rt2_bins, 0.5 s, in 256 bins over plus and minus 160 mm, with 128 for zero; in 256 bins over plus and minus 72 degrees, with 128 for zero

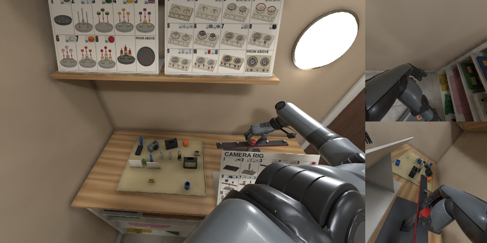R 241 -676 1057, -2 1 -100, 85 53 -1, 21, tips 17 30 123, 25 65 124, 6 69 124, -14 42 56. L 245 303 726, 26 -76 -60, -49 -64 59, 96, tips 17 13 122, 29 -106 123, 6 -107 125, -18 -107 121. Base. Head -40 42. Camera 113 -55 1654, 57 -48 -67, -64 -77 0

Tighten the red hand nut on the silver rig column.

0 128 127 129 128 127 57 239 128 128 128 128 128 128 128 128 128 128 128 128 128 128 128 128 128 128 0 128 128 128 128 128 128 128 128 128 128 128 128 128 128 128 128 128
